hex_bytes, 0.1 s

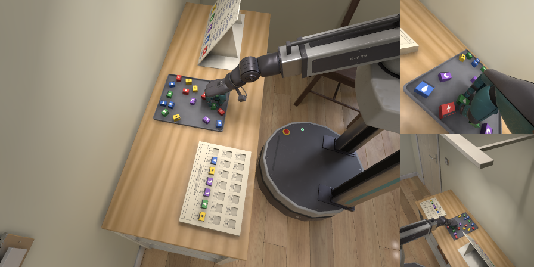R 65 829 604, 0 100 1, -100 0 10, 0, tips 15 32 122, 16 62 122, 6 33 80, -9 30 73, -17 32 63. Base. Camera 855, 1 87 49, 100 -1 0

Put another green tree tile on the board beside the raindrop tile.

8018057DA800800800FFF8098077F48008008008077F97F08017FC7F27FB7F97E8800800800
